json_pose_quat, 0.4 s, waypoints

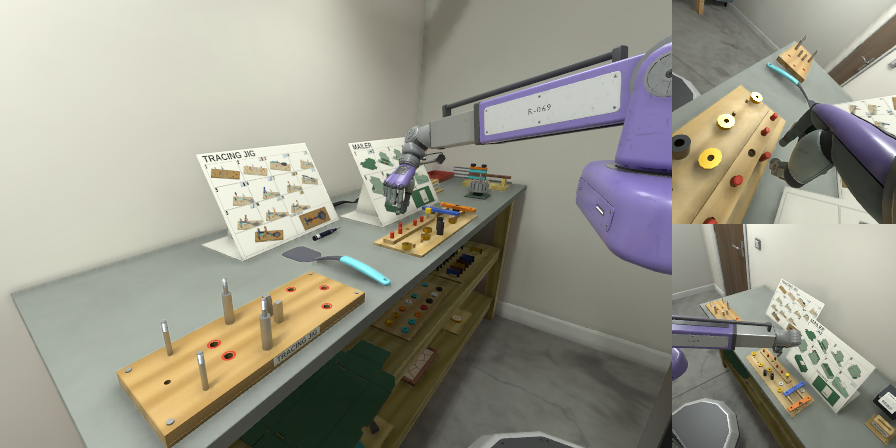R 539 -272 79, 0 0 -100, 22 98 0, 7, tips 15 30 122, 15 66 123, 6 36 87, -9 32 78, -18 32 71. Base. Camera 282 664 358, 43 -84 -32, -89 -46 -1
{"arm": {"position": [0.539, -0.272, 0.079], "rotation": [0.000, -0.111, -0.994, -0.001], "gripper": 0.007, "thumb": [0.015, 0.030, 0.122], "index": [0.015, 0.066, 0.123], "middle": [0.006, 0.036, 0.087], "ring": [-0.009, 0.032, 0.078], "little": [-0.018, 0.032, 0.071]}, "base": [0.000, 0.000, 0.000]}

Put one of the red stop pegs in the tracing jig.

{"arm": {"position": [0.541, -0.269, 0.040], "gripper": 0.000, "thumb": [0.015, 0.036, 0.122], "index": [0.016, 0.061, 0.122]}}
